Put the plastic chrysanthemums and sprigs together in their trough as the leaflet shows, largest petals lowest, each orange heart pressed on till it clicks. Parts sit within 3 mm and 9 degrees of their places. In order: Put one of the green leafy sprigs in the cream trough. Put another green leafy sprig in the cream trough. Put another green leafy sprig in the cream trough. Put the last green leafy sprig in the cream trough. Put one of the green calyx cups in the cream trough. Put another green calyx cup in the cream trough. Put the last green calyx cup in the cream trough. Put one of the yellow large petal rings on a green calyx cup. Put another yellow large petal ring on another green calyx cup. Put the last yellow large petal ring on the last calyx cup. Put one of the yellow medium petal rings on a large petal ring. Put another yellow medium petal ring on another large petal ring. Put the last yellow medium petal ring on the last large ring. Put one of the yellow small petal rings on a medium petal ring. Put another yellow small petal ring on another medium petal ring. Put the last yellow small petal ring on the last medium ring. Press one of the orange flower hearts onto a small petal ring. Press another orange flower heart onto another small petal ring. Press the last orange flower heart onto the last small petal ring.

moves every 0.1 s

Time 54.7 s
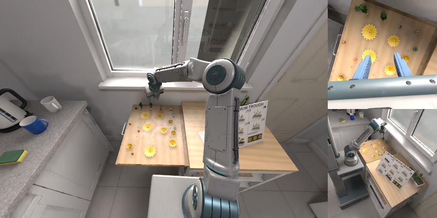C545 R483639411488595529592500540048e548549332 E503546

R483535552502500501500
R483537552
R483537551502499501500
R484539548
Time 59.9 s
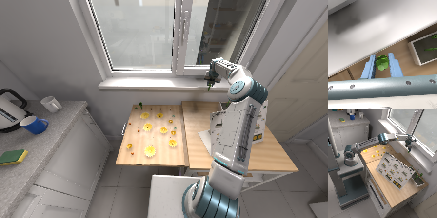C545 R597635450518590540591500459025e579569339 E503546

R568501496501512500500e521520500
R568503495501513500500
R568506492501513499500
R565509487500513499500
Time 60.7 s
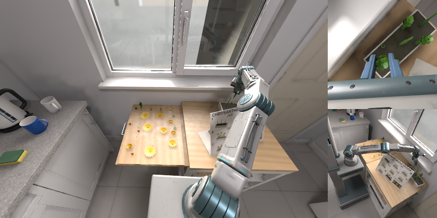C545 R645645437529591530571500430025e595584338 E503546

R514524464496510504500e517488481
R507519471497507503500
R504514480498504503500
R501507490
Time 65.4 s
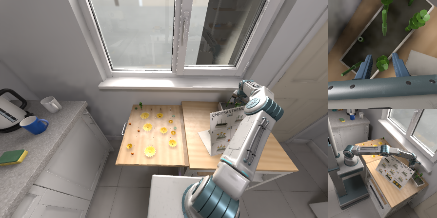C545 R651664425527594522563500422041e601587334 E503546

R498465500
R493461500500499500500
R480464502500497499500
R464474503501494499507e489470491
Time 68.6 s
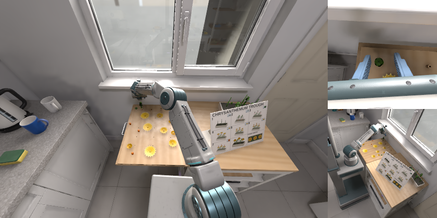C545 R452667445493583555599499514048e513586351 E503546

R485527502
R495521501501499501500
R499512500
hold
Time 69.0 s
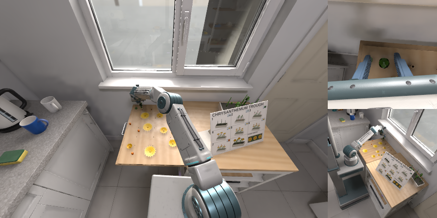C545 R449675446491582556599500515048e510593352 E503546

hold
hold
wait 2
R501511500
R502522500
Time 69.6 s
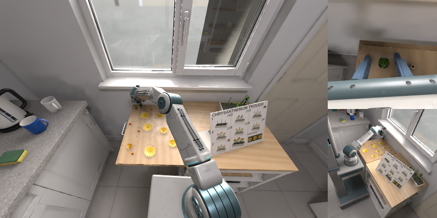C545 R449678446491582556599500515048e509594352 E503546

R501526500
R500520500
R500513499
R500507500
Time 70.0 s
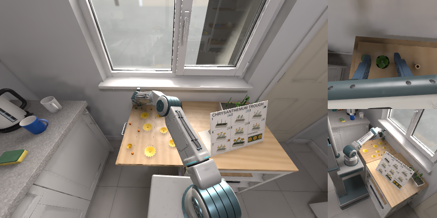C545 R450685446491582556599500515048e508599353 E503546

hold
hold
R500500500500500500460
R500500500500500500460
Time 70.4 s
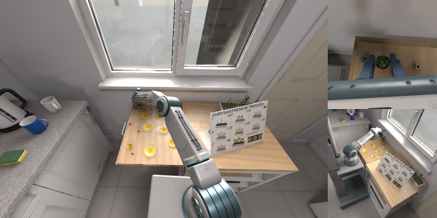C545 R450686446491582556599500515031e508600353 E503546

R500500499500500500470
hold
hold
hold
R500490500
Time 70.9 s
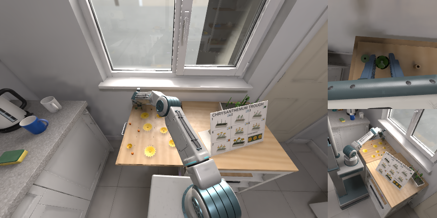C545 R450686446491582556599500515027e508599353 E503546

R502480500
R508468500
R517465499499502500500
R534466500500504500500e526465498
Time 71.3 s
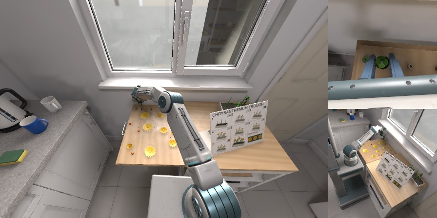C545 R453674446492582556599500514027e512591352 E503546

R550473499500506500500e534463497
R562479500500507500500
R566483500499507500500
R567486499499507500500
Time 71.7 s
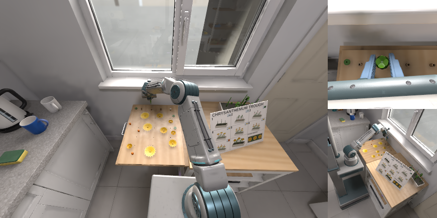C545 R476665446497582557600500505027e526575350 E503546

R568488499499508500500
R567489499500508500500e534479491
R567489500500508499500e534482491
R568489500500507500500
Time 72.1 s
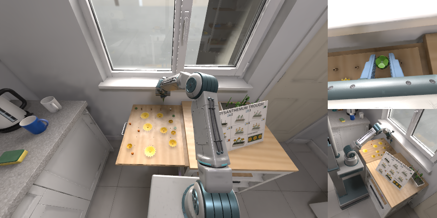C545 R504660446503582557600500494027e540566346 E503546

R568490499500507500500
R568491499499508500500
R567490499499508500500
R567491499500508500500e532494490
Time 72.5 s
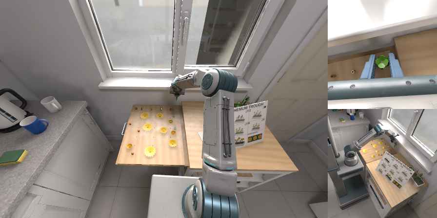C545 R533656446509583555599500483027e553561342 E503546

R567491499500507499500e532496490
R567492499500507499500e532498491
R567492499500508500500
R567492499500508500500
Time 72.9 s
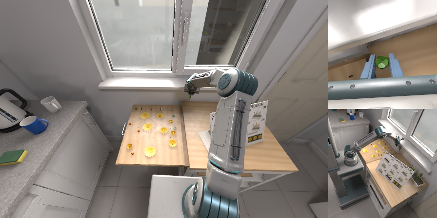C545 R561652445515582554596500473027e566560338 E503546

R567493499500508500500
R568493499500507500500
R568493500500507500500e531510493
R568493500500508500500e531514494
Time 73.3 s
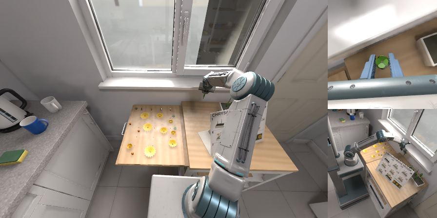C545 R590649445521583552593500463027e579562335 E503546

R567495499500508500500
R567495499501507499500
R567495499501507499500
R567496499500508500500
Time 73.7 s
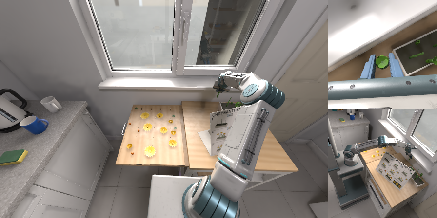C545 R618647445527582550588500453027e590569333 E503546

R567497500500508500500
R564502500501507500500e521534505
R559508500501506499500e519539507
R545517499500505499500
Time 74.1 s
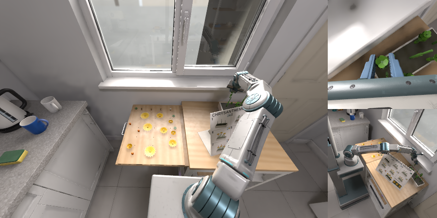C545 R642647445531583547583500445027e598583335 E503546

R528524500500504499500
R512524501
R504519501
R501511500
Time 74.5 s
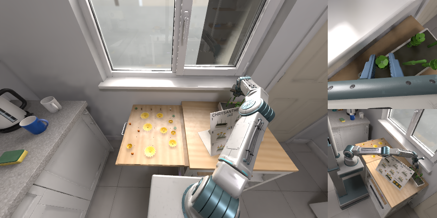C545 R653658445534582546581500441027e600593337 E503546

hold
hold
R499500500
hold
R499502500
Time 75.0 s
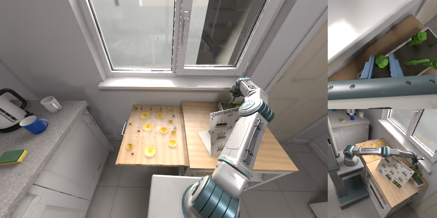C545 R653659445534582546581500441027e600593338 E503546

R499504501
R500506501
R501506502
R502505502
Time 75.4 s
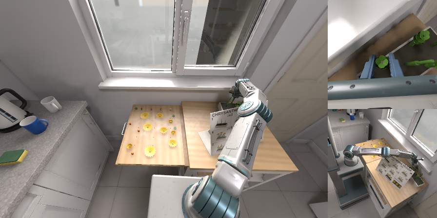C545 R653661445534582546581500441027e600595338 E503546

R501503502
R501501501
R500501501
R500502501
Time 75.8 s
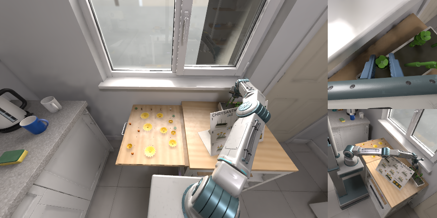C545 R653662446534582545581499441027e600597339 E503546

R500505500
R500507500
R500507500
R499505500
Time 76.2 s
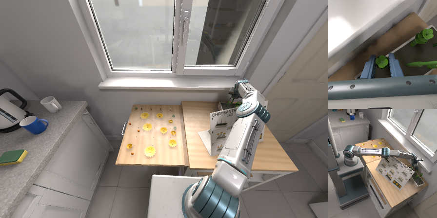C545 R653664446534582546581500441027e600597339 E503546

R499506500
R500506500500500501515
R500504500
hold
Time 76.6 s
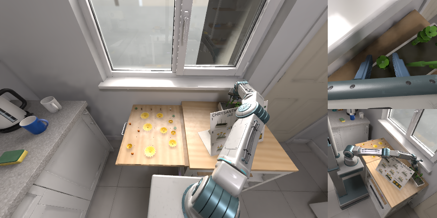C545 R653666446533583545581500441042e600599339 E503546

hold
hold
hold
R500489500
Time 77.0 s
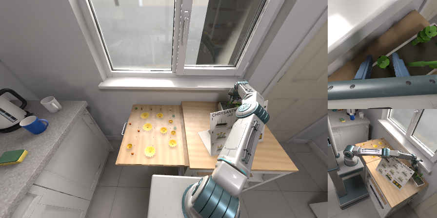C545 R653666446533583545581500441042e600599339 E503546

R499478500
R498465500
R493461499500499500500
R480465499500496500500
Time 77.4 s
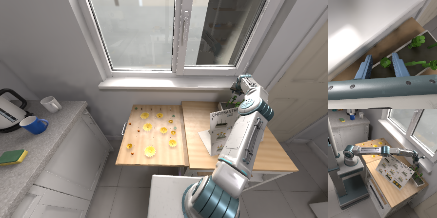C545 R651652446533582546581500442042e599592338 E503546

R464475498500494500500
R447486498499492500500e492460486
R436493497499491500500e488462488
R431499497499490500500
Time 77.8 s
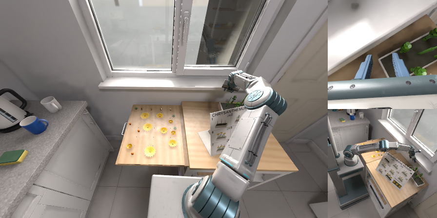C545 R628646445527583549588500452042e595575333 E503546

R430503497499490501500
R430505498499490501500
R430505499499490501500
R430505499499490500500e479485502
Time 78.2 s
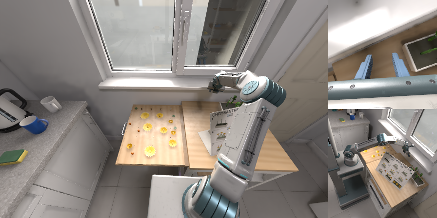C545 R598647444520583552594500465042e586564332 E503546

R430505499500490500500
R431506499500489501500
R431507500499489501500
R431507501499490500500
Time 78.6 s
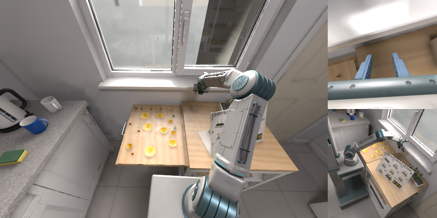C545 R573650444512583554598500478042e576560334 E503546

R431508501499490500500e474499510
R430508501499490500500e476502511
R431510502499490501500
R430510503500489501500
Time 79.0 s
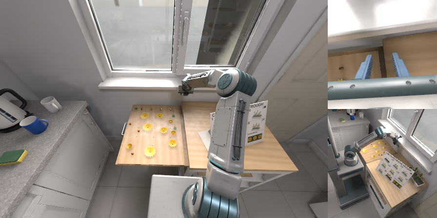C545 R540654444503584554600500495042e565560339 E503546

R431510503500489500500
R431510503501489500500
R431511503501490500500e472514514
R432512503501490500500
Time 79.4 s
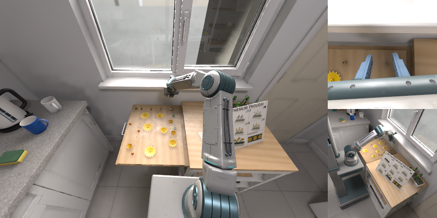C545 R511659445495584555600500510042e552564344 E503546

R432513503501489500500
R432514503501489500500
R431515503502489501500
R432515503502489501500
